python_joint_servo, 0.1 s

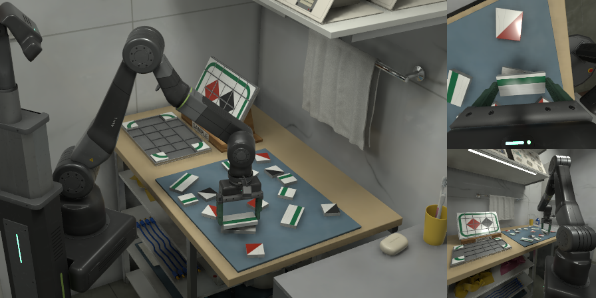R joints 67 35 91 0 54 73, 185 -458 50, 0 0 -100, -64 77 0, 100. Torso joints 347. Base. Camera -1330 -1089 1215, 79 36 -50, 42 -91 2
arm.servo_j([1.167, 0.618, 1.584, 0.003, 0.941, 1.276])
arm.gripper.move(0.100)
torso.move(0.347)
base.move(0.000, 0.000, 0.000)

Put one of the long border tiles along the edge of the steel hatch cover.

arm.servo_j([1.163, 0.616, 1.584, -0.003, 0.944, 1.427])
arm.gripper.move(0.090)
